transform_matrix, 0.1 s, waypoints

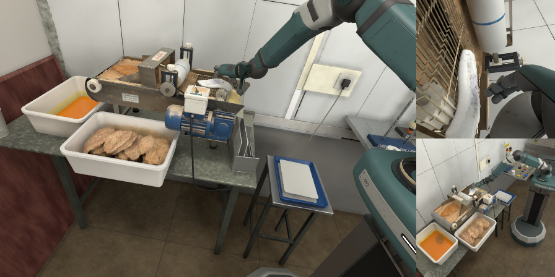R 393 -674 1066, -13 -65 -75, 85 -46 26, 93, tips 15 -7 124, 21 101 125, 4 101 125. Base. Camera 517 288 1465, -7 -80 -60, -99 -1 12
matrix: 0.515 0.848 -0.126 0.393 0.604 -0.463 -0.649 -0.674 -0.609 0.258 -0.750 1.066; gripper: 0.093; thumb: 0.015 -0.007 0.124; index: 0.021 0.101 0.125; middle: 0.004 0.101 0.125
base: 0.000 0.000 0.000

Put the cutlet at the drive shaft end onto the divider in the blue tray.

matrix: 0.536 0.838 -0.101 0.395 0.560 -0.442 -0.700 -0.678 -0.632 0.319 -0.707 1.042; thumb: 0.015 -0.008 0.124
